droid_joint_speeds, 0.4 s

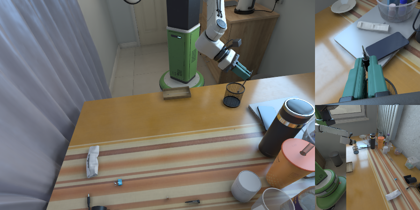R joints -150 87 111 117 -16 -64 86, 244 555 173, -15 83 -54, 98 17 0, 10. Torso joints 436. Camera 917 686 620, -49 -52 -70, -65 75 -10

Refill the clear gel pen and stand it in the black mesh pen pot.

[0.02, -0.22, 0.18, -0.13, 0.29, 0.03, -0.09, 1.00, 0.000]
